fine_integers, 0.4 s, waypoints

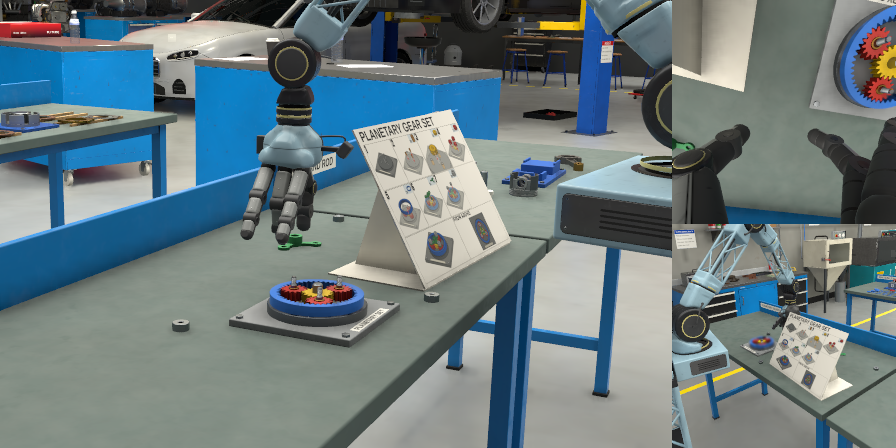R 653 208 964, 0 0 -100, -28 96 0, 78, tips 0 -59 176, 30 125 157, 0 43 178, -30 124 157. Camera -345 1546 1351, 55 -81 -22, -82 -57 3
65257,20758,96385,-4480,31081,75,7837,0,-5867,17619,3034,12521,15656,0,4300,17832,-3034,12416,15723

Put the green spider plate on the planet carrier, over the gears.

70041,15549,96385,-607,31328,18,5655,0,-4383,17619,3034,12515,15670,0,3470,17836,-3034,12447,15694
